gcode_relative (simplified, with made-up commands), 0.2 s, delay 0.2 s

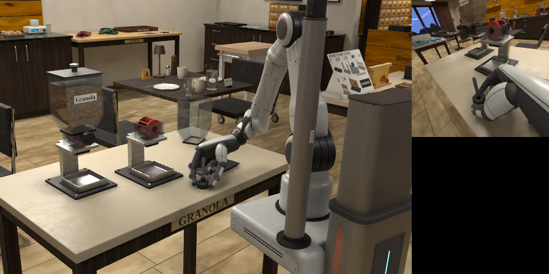R 392 140 870, -43 51 -74, 77 64 0, 19, tips 23 39 177, 22 98 178, 9 62 105, -14 57 94, -31 55 84. Camera -812 937 1506, 79 -53 -31, -55 -84 3

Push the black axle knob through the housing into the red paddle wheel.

G91 G1 X0.0 Y0.0 Z0.0 A0.0 B0.0 C0.0 S1.2
M100 (thumb) 0.8 4.2 -1.5
M100 (index) 0.1 -4.2 -2.0
M100 (middle) 0.1 0.9 -3.3
M100 (ring) 0.0 0.0 -2.5
M100 (little) 0.5 0.8 -2.6
